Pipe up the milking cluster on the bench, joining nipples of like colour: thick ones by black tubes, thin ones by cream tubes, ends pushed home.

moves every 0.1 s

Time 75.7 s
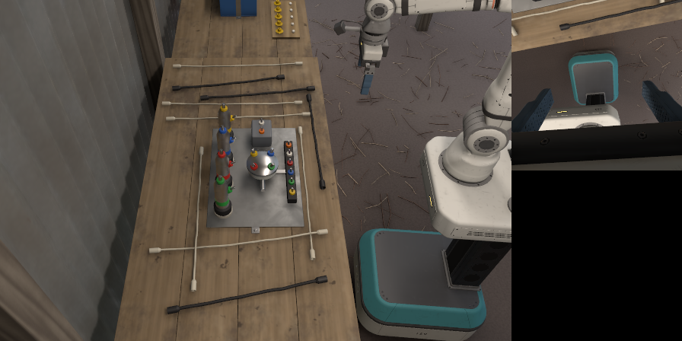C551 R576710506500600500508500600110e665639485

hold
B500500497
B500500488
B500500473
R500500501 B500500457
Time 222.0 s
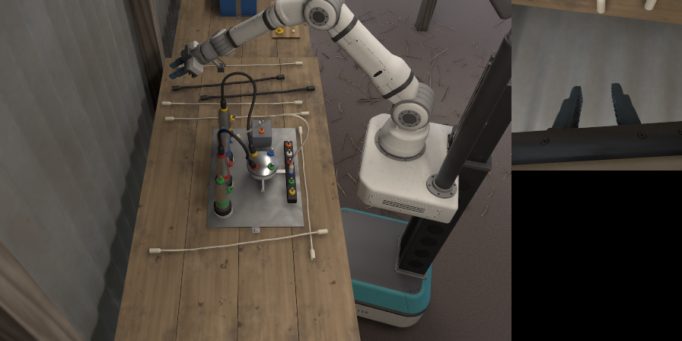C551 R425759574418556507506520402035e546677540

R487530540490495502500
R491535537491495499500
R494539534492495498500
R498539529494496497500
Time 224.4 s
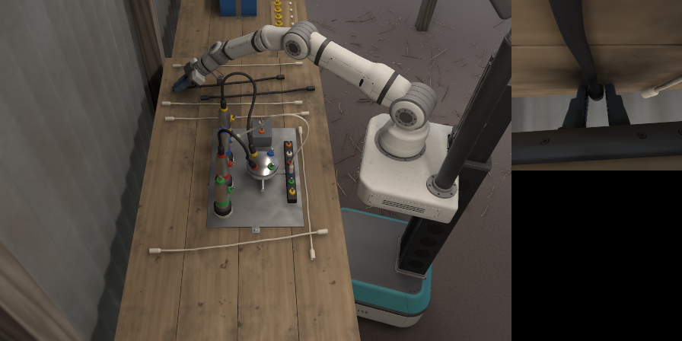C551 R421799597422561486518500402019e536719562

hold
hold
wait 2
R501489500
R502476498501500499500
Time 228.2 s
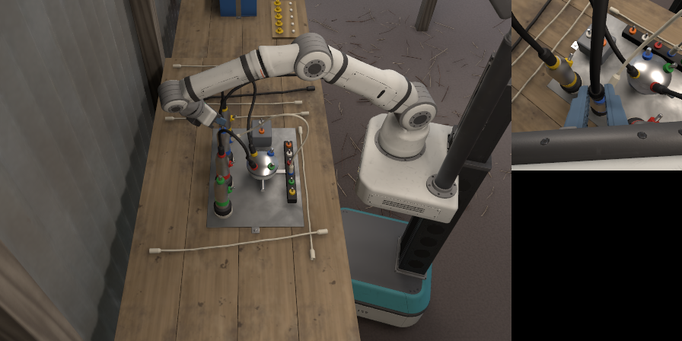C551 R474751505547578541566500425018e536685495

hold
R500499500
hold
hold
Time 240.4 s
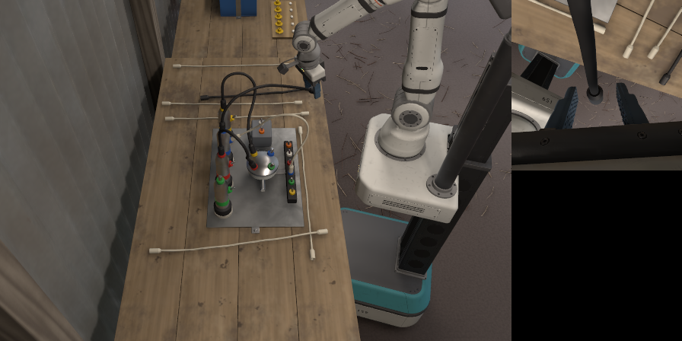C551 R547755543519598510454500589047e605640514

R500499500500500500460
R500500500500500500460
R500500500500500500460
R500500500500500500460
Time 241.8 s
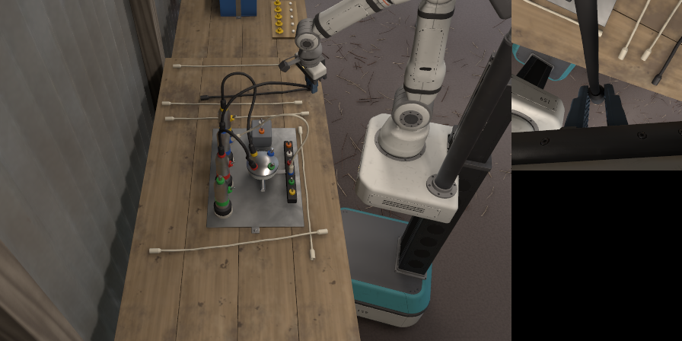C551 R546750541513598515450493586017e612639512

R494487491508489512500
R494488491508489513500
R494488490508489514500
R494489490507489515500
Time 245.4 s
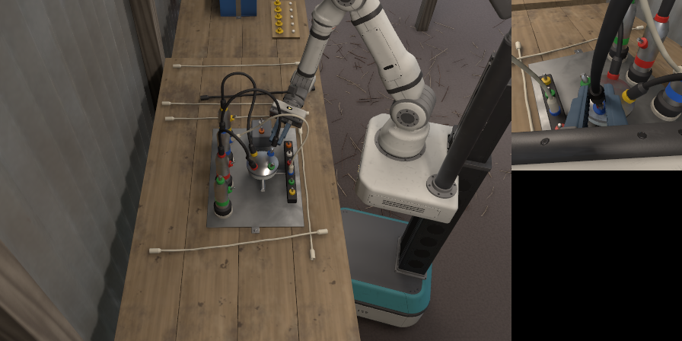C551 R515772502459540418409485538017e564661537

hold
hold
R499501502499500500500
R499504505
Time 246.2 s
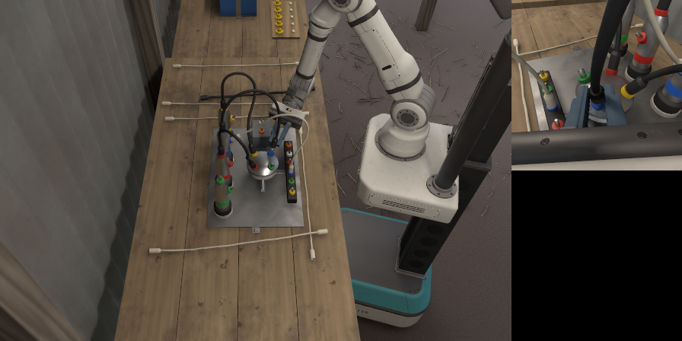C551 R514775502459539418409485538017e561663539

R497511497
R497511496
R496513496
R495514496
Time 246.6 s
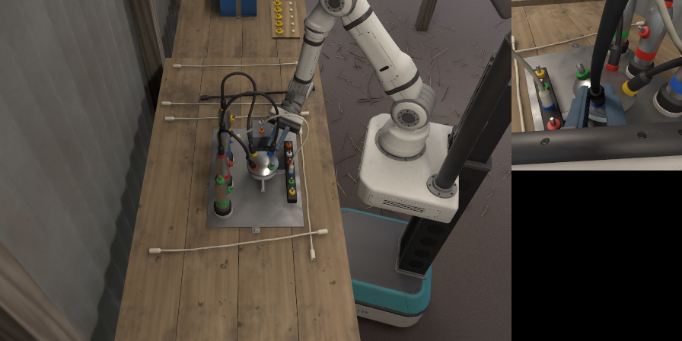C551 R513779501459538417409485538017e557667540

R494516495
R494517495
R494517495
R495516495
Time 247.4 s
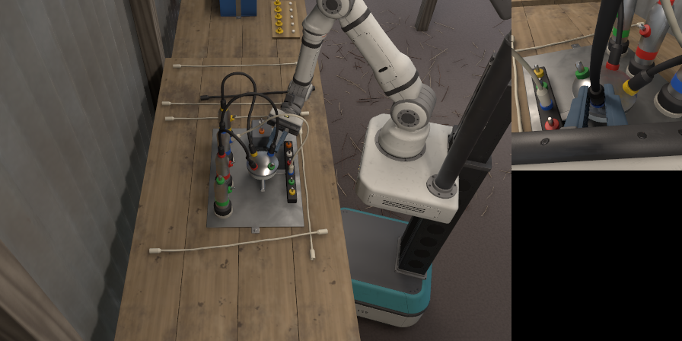C551 R513780501459537417409484538017e556668540

R500497502
hold
hold
R500497502500500500511
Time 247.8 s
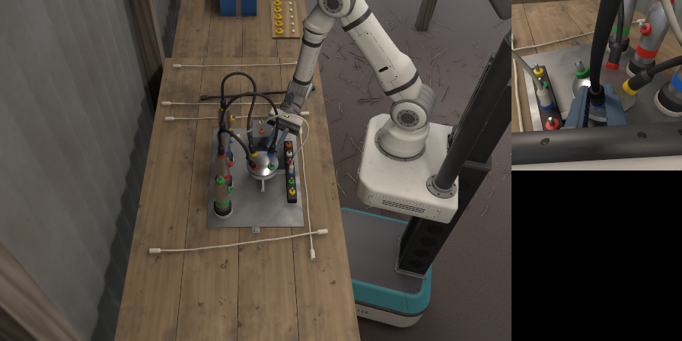C551 R513780501459539417409485538017e557667540

hold
hold
hold
hold
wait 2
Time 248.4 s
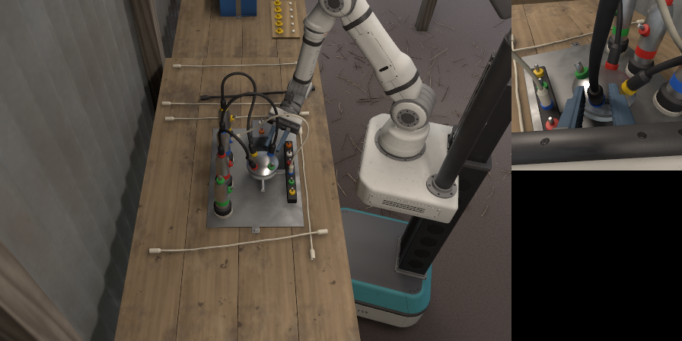C551 R513779501459539417409485538028e557666540

R505498509500501500500
R508495518500502500500
R508495523500507498500
R505497521500513496500
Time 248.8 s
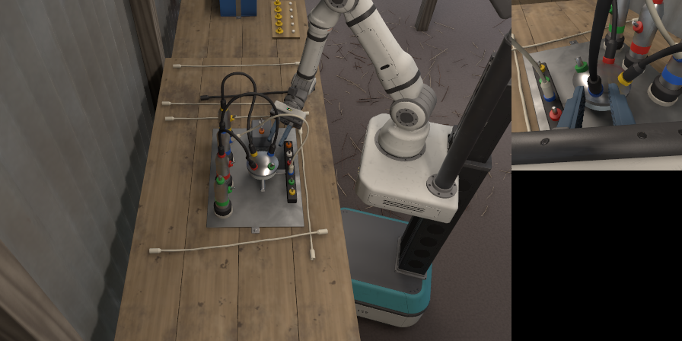C551 R515778508456540420411486542028e561665543

R502498520500517495500
R501498521500519495500
R501498521500519495500
R500498522501519495500
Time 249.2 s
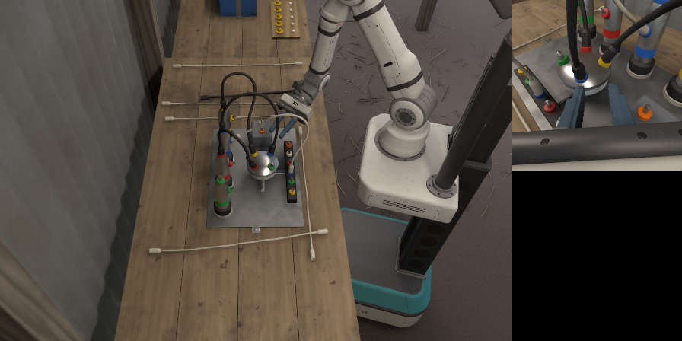C551 R516777517439543434424492565028e568661545

R494499526502519495500
R488499530503519496500
R485498532503519497500
R485496533503519498500
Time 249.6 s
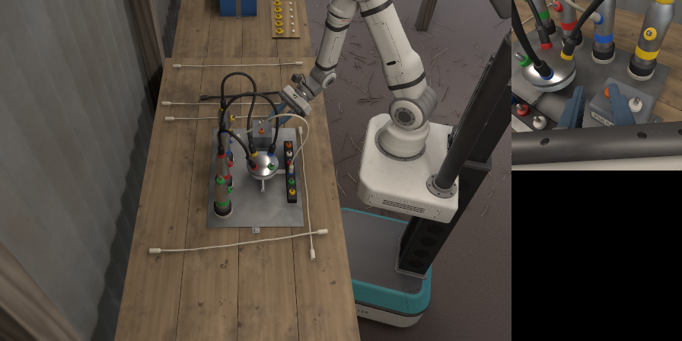C551 R513776527427548451442494581028e573657543

R486495532503519498500
R486495531503519498500
R487494529502519498500
R489493528501519498500
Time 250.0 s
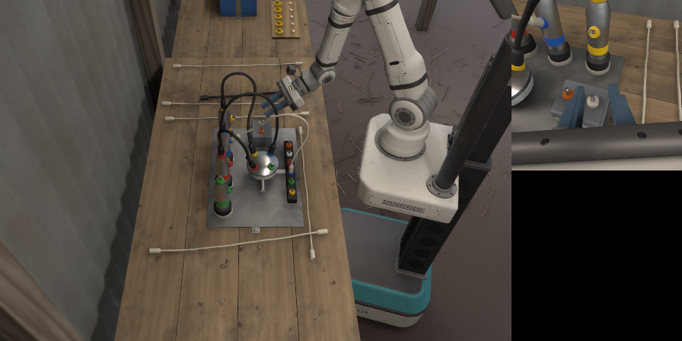C551 R506774542418552478470492595028e576654540

R492493525501519497500
R493494523500520497500
R495495521499520497500
R498496519498519497500
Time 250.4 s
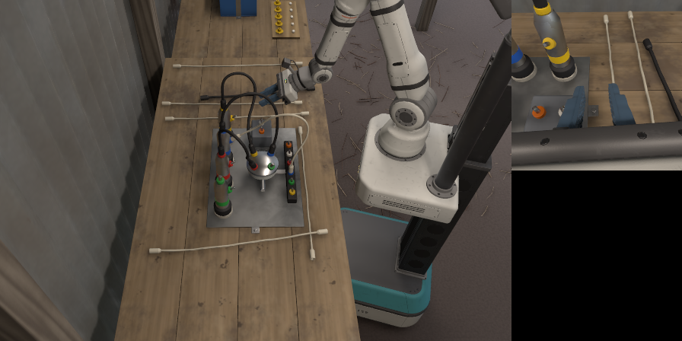C551 R503771552417556501498494600028e579651535

R500497517497519497500
R503499515497519497500
R505500513496518496500
R507501512495518496500
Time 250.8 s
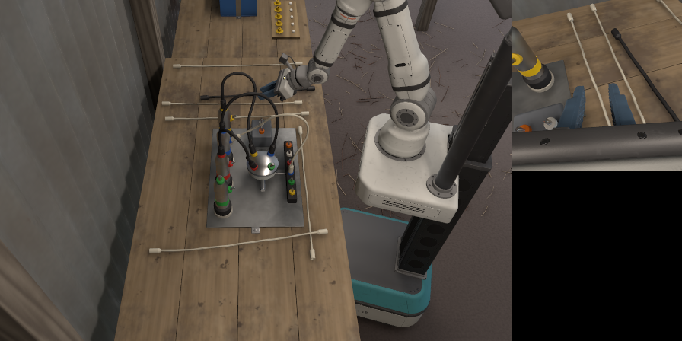C551 R504771558421559518521498598028e580649530

R509502510494518496500
R510503510493518497500
R506502511493518498500
R502500514492518499500
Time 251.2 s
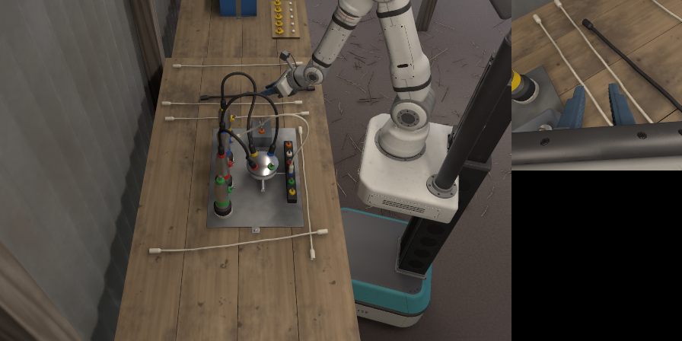C551 R508772563432566533549507587028e581648527

R496498515492518500500
R493498516492517501500
R492498516491517501500
R491497516491517502500
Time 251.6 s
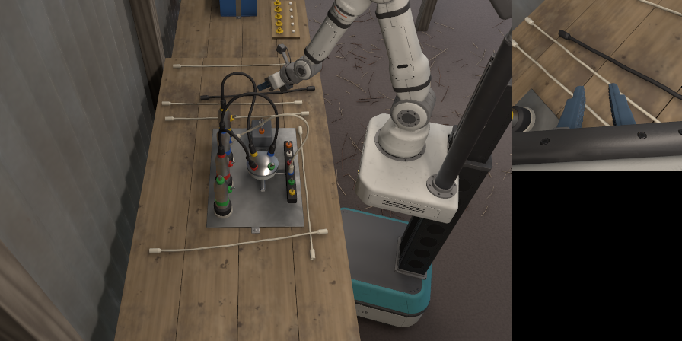C551 R505771569441570540569518570028e581648527

R491497514491516503500
R491498513490515504500
R490498513489515505500
R489498513488515505500
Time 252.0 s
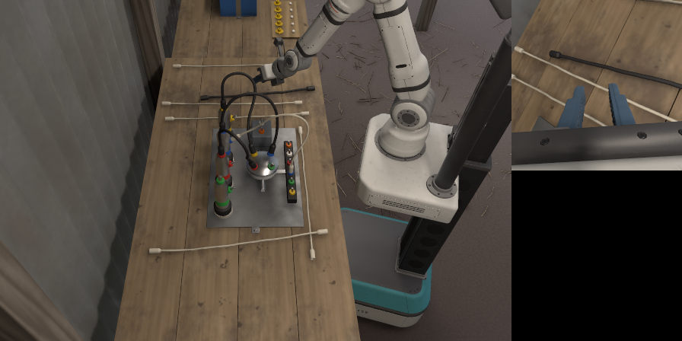C551 R501770575447573542582531549028e579649528

R489498511488514505500
R489498510488514506500
R488498510488514507500
R488498509488513507500
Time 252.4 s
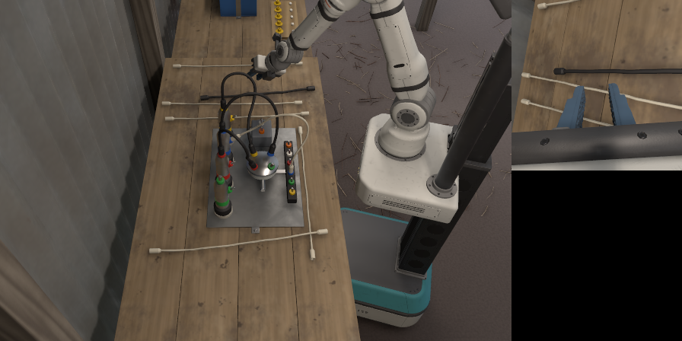C551 R496769580449576539586545524028e577651531

R487499508488513507500
R486498507488512507500
R485499507487512507500
R486499506487512507500
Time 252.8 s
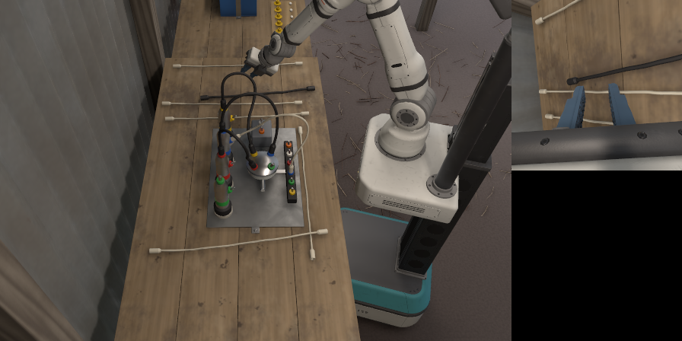C551 R490769583448578535583556499028e574653534

R485499505487513507500
R484499504487512507500
R483499504486512506500
R483499503486512506500
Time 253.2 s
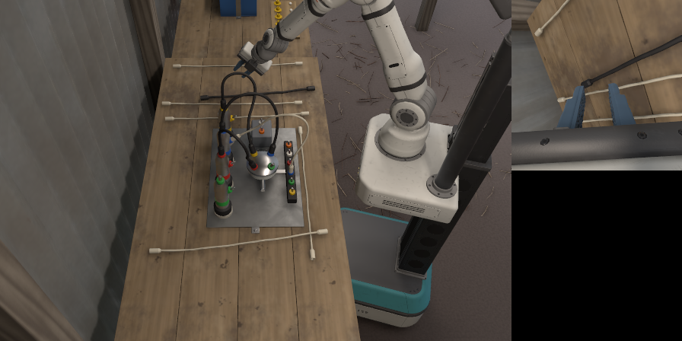C551 R483768585446579528575561472028e571655536

R482499502486512506500
R482500501486512505500
R481500501486512505500
R481501501486512505500
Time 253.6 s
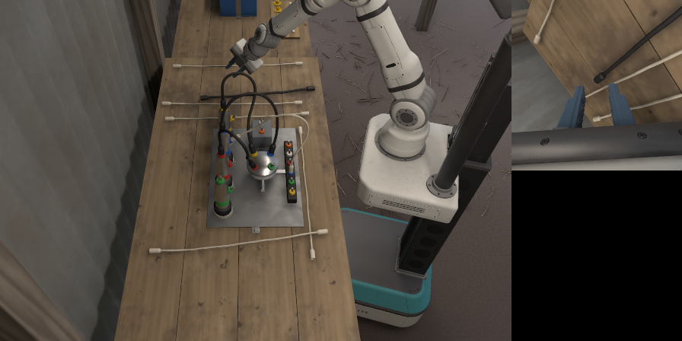C551 R477769585445580522564558450028e568658539

R480501501485512505500
R480503501485511505500
R480504501485511505500
R480505500485511505500
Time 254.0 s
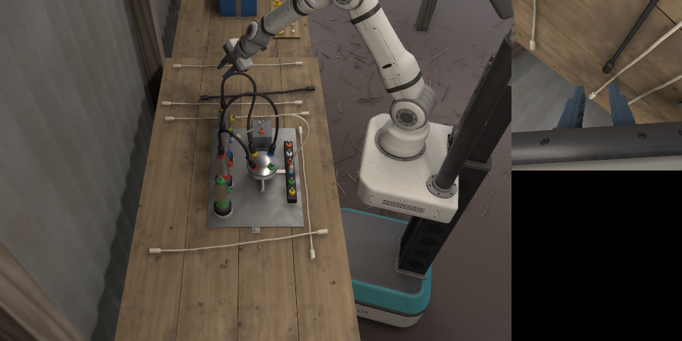C551 R468770586442580513548547426028e563663542

R480506500485510505500
R480508499484509505500
R481511499484509505500
R482514499484510505500
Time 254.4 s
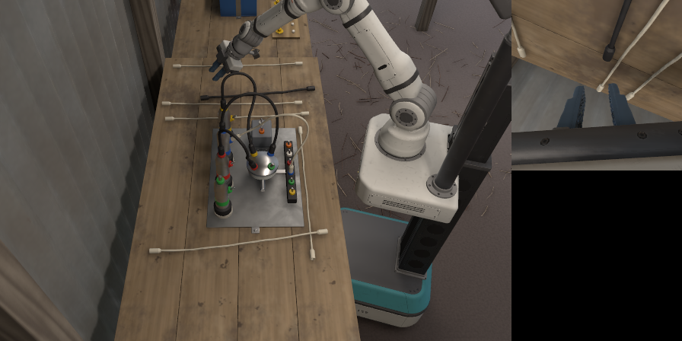C551 R460773585438578504535533412028e557669546

R484517498484509505500
R485519497484509505500
R486520497485508504500
R488521496487507504500
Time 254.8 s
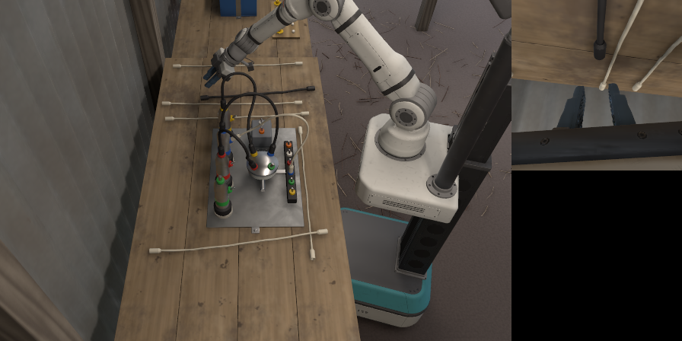C551 R453780585433574495521512403028e552678551

R492521497491505503500
R495520498494503502500
R498511500497502501500
R500504500499501500500
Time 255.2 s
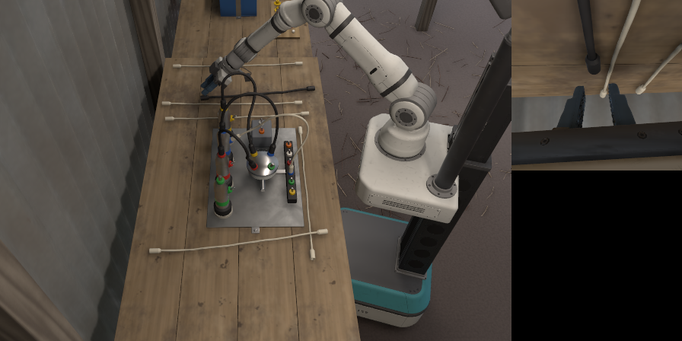C551 R449789584430570490514500401028e548684554

hold
hold
R499509500
R499517501500499500500
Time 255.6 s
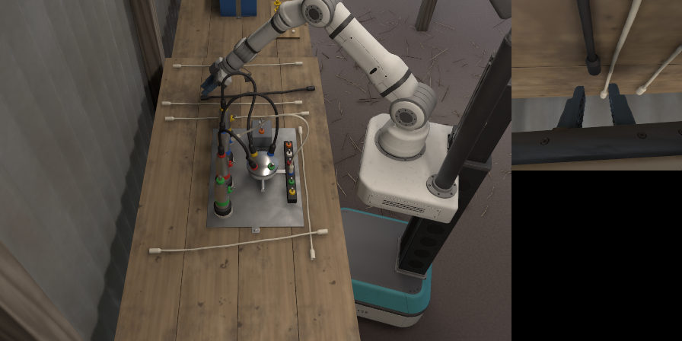C551 R449790584430570490514500401028e548685554

R500519501
R500514501
R501512500
R500511500
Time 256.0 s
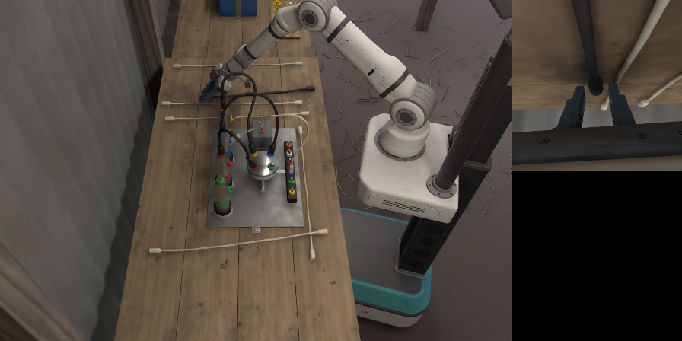C551 R449797584430570490515500401028e545689556

R500507500
hold
hold
R500500499500500499472
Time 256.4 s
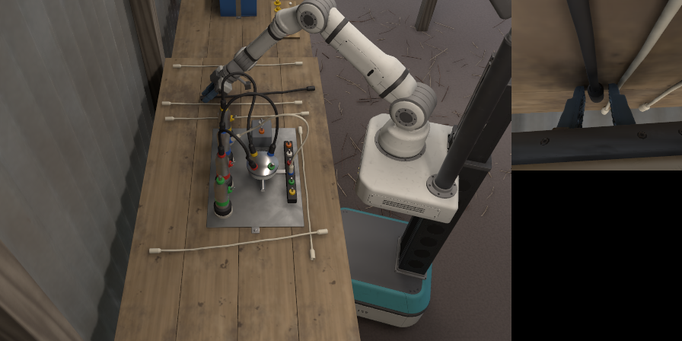C551 R449799584430570490515500401028e545691556

hold
hold
R500500500
hold
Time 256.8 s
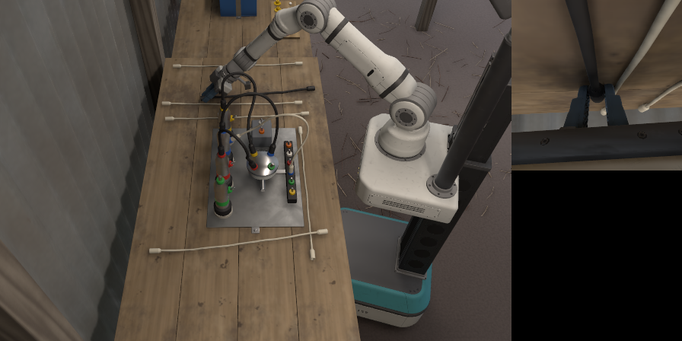C551 R449799584430571490515500401018e545690556

hold
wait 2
R500488500501500501500
R500474499503500501500
R502459495507500501500
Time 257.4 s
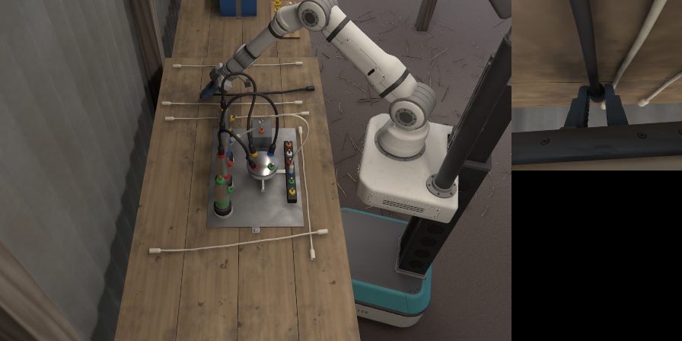C551 R449794584430570491515502401018e546687554

R503452491511499502500
R503447489513499502500
R504446489515500501500
R504445488517500501500
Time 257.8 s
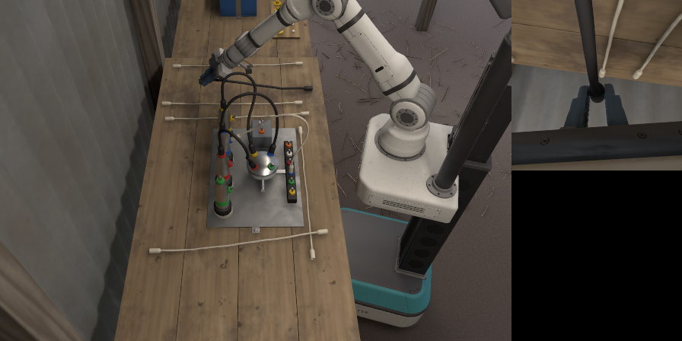C551 R451772580428569504515521403018e555671544

R503445488518500501500
R503445489518500501500
R504445488519501500500
R504445487520501499500
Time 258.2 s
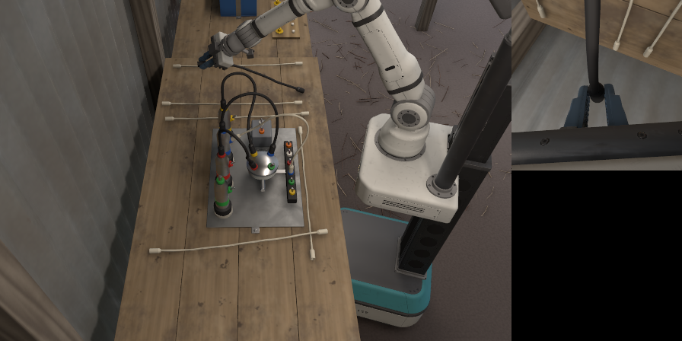C551 R452749575427565522514546412018e565658532

R504447485520501499500
R504450480519501499500
R505453472519500498500
R506460463518499496500
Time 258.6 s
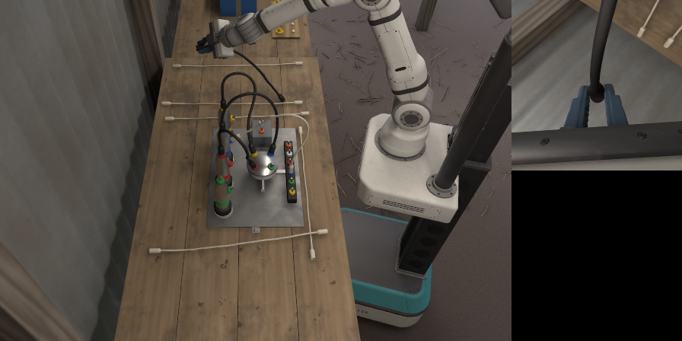C551 R454727566428556541514569429018e575650521

R507469457517498493500
R507479453516498490500
R507487451515497488500
R507493450514497487500
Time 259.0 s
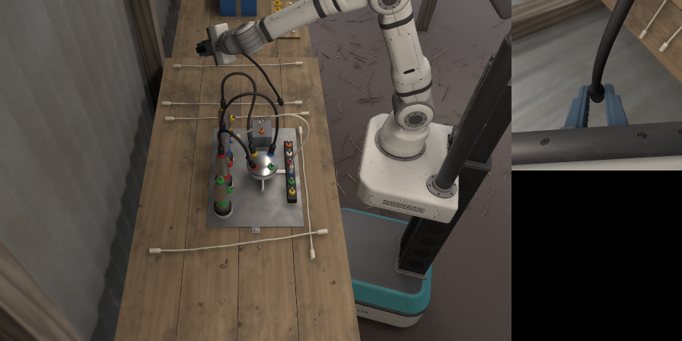C551 R457717546434554552526581448018e580647511

R507496451513497486500
R507498451512496484500
R507498450511496484500
R507498450511497484500
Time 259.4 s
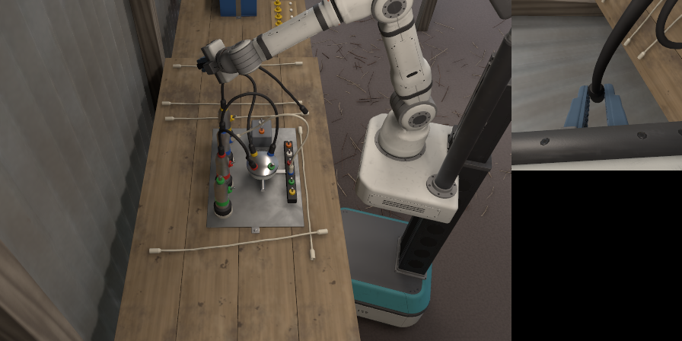C551 R460716525443557559546582465018e579648503

R507498449510497483500
R507498448509497482500
R508497448507496482500
R508497446506496483500
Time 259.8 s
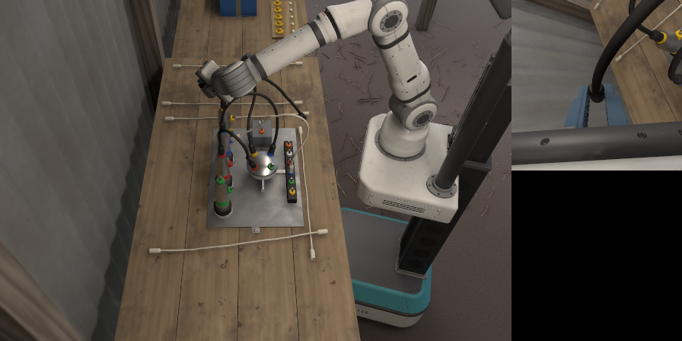C551 R464715503455562564567571478018e574651494

R508498445505497483500
R508500445504497482500
R508502445503496482500
R509508447503496482500
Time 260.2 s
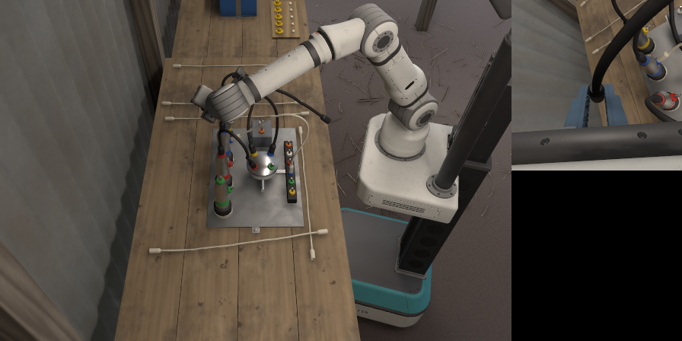C551 R467715479468568566584553487018e567658482

R510516450503496482500
R510526458503497481500
R511533468503498481500
R510540479504499481500
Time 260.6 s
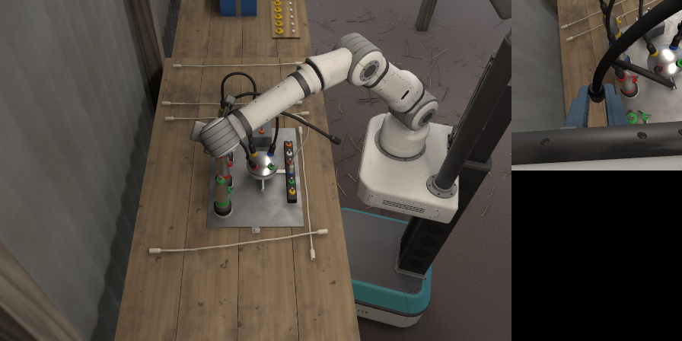C551 R471723462481571568594532492018e558670470

R510543486504500481500
R508542491504501482500
R507539493503501485500
R505533496502501491500
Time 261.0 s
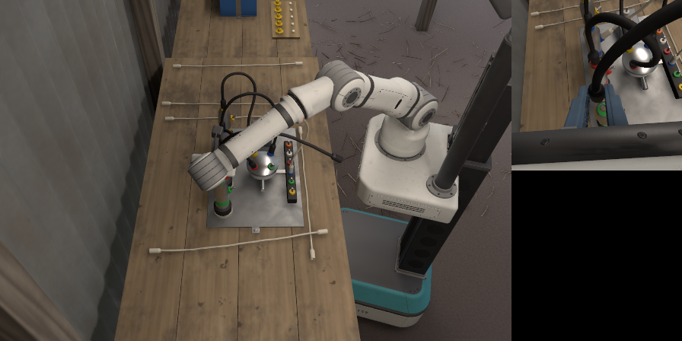C551 R475743456502569572600504494018e550683463

R503526498501501496500
R501515500
hold
hold
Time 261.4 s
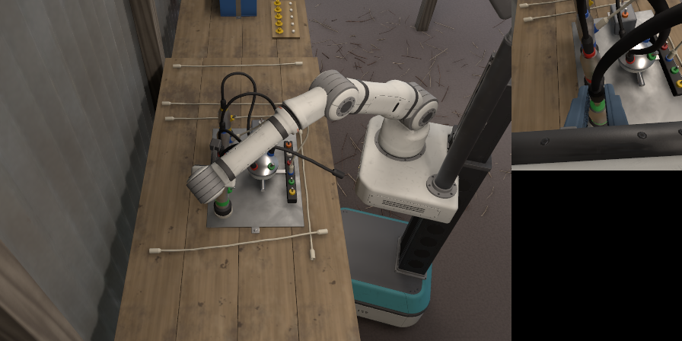C551 R476751455505568573600501493018e548687462

hold
hold
hold
hold
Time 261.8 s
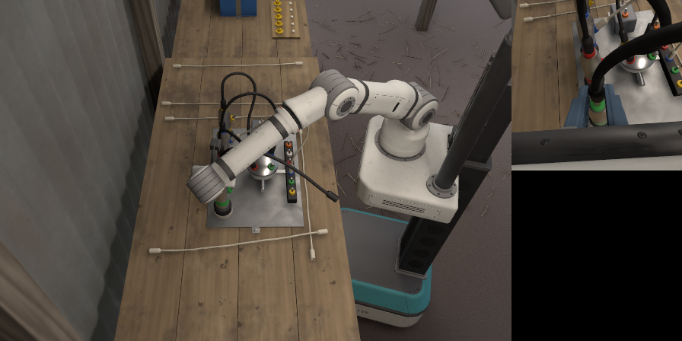C551 R476750455505568573600501493018e548687462

hold
R499503499500499499500
R498507498
R499510498501500499500
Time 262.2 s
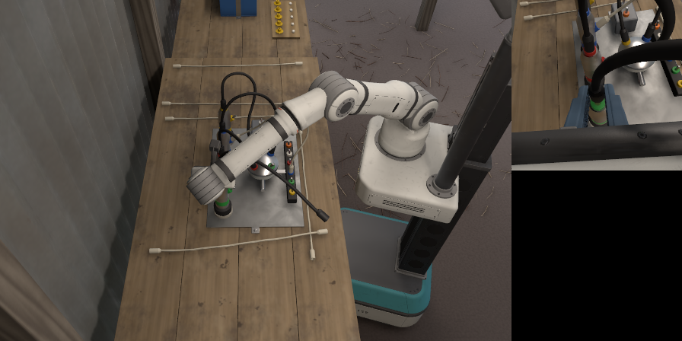C551 R475752455505568573600500494018e547688461

R500510499
R500511500
R500512500
R500514500
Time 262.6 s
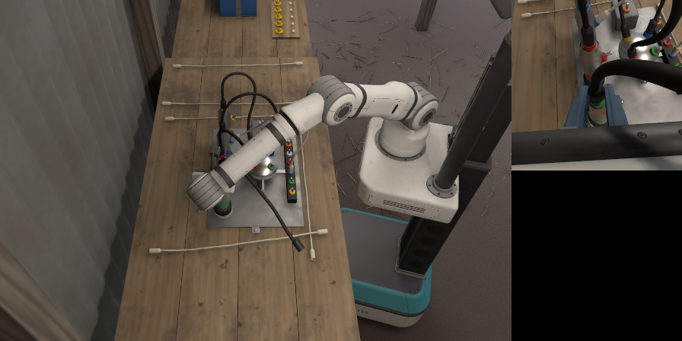C551 R475756455505567574600500493018e546691460

R500518500
R500520500
R500523500
R500521500
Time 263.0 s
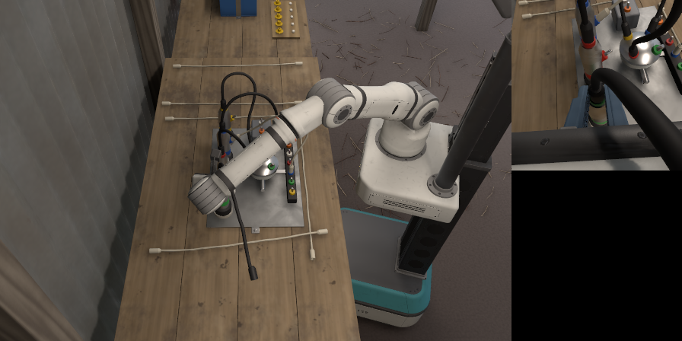C551 R475758455504566575600501493018e546692460

R500519500
R500513499
R500506499
R500502499
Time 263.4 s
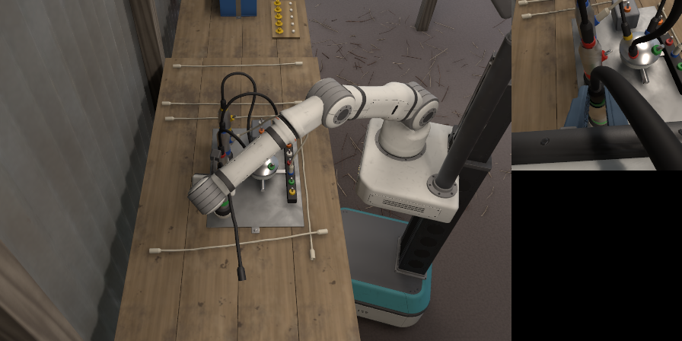C551 R475758455505566575600501493018e546692460

R500498499
hold
hold
hold
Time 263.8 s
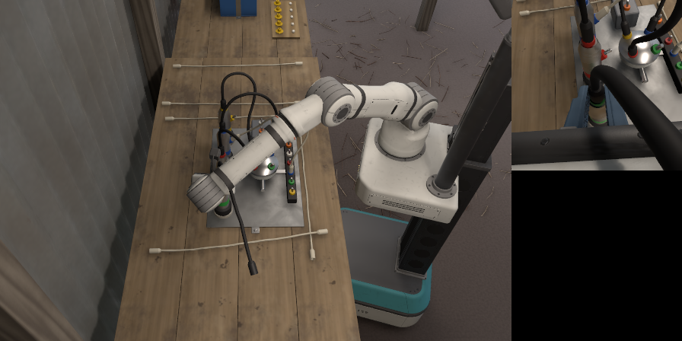C551 R475758455505567574600500493018e546691460

R500497499499500500510
hold
R500498499
hold
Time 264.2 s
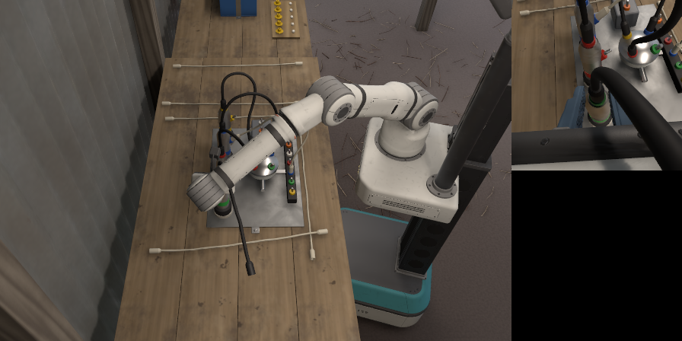C551 R475757454505568573600500493028e546691461

hold
hold
hold
hold
